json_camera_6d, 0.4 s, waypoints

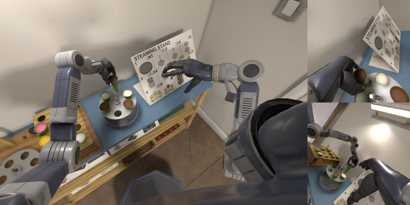R 86 -77 551, -55 30 78, -78 -52 -35, 96, tips 15 -12 123, 21 106 124, 4 106 125, -13 107 122, -28 104 102. L -201 -114 694, 22 56 80, -12 83 -54, 29, tips 14 -16 124, 15 -76 125, 6 -43 68, -10 -41 61, -21 -40 55. Base. Camera 734, 0 -54 -84
{"right": {"position": [0.086, -0.077, 0.551], "rotation": [-0.303, 0.801, -0.516, -0.780, -0.519, -0.348], "gripper": 0.096, "thumb": [0.015, -0.012, 0.123], "index": [0.021, 0.106, 0.124], "middle": [0.004, 0.106, 0.125], "ring": [-0.013, 0.107, 0.122], "little": [-0.028, 0.104, 0.102]}, "left": {"position": [-0.201, -0.114, 0.694], "rotation": [0.968, -0.019, -0.251, -0.124, 0.830, -0.544], "gripper": 0.029, "thumb": [0.014, -0.016, 0.124], "index": [0.015, -0.076, 0.125], "middle": [0.006, -0.043, 0.068], "ring": [-0.010, -0.041, 0.061], "little": [-0.021, -0.040, 0.055]}, "base": [0.000, 0.000, 0.000]}

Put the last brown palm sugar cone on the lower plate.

{"right": {"position": [0.087, -0.077, 0.551], "rotation": [-0.310, 0.799, -0.515, -0.780, -0.523, -0.343], "gripper": 0.096, "thumb": [0.015, -0.012, 0.123], "index": [0.021, 0.106, 0.124], "middle": [0.004, 0.106, 0.125], "ring": [-0.013, 0.107, 0.122], "little": [-0.028, 0.104, 0.102]}, "left": {"position": [-0.201, -0.077, 0.754], "rotation": [0.967, -0.024, -0.255, -0.124, 0.826, -0.549], "gripper": 0.014, "thumb": [0.014, -0.020, 0.124], "index": [0.015, -0.071, 0.124], "middle": [0.006, -0.043, 0.069], "ring": [-0.010, -0.040, 0.062], "little": [-0.021, -0.040, 0.055]}, "base": [0.000, 0.000, 0.000]}
